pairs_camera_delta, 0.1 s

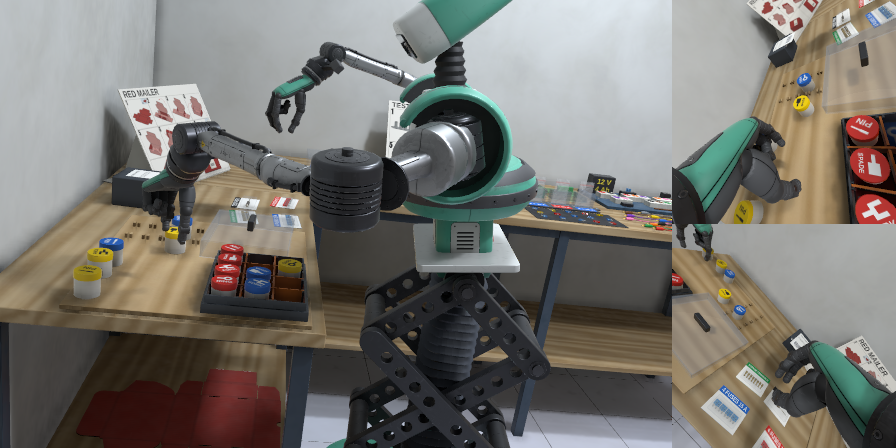R -128 -244 1673, -14 95 28, -94 -3 -35, 16, tips 15 31 124, 24 62 125, 6 62 125, -10 40 66, -22 39 59. L -299 11 1222, -12 95 29, 59 30 -75, 37, tips 15 -11 124, 15 -82 126, 6 -43 74, -10 -40 66, -22 -39 60. Camera 1298, 13 -95 -28

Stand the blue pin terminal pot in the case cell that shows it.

R: position x=+0 y=-1 z=+0 rotation rx=+0.0 ry=+0.0 rz=+0.0 grip=+1 thumb thumb_x=+0 thumb_y=+1 thumb_z=+0 index index_x=+0 index_y=-1 index_z=+0 middle middle_x=+0 middle_y=-1 middle_z=+0 ring ring_x=+0 ring_y=+0 ring_z=+0 little little_x=+0 little_y=+0 little_z=+0 | L: position x=-54 y=-10 z=+15 rotation rx=+0.0 ry=+1.3 rz=+1.1 grip=+1 thumb thumb_x=+0 thumb_y=+0 thumb_z=+0 index index_x=+0 index_y=+0 index_z=+0 middle middle_x=+0 middle_y=-1 middle_z=-1 ring ring_x=+0 ring_y=-1 ring_z=+0 little little_x=+0 little_y=+0 little_z=+0
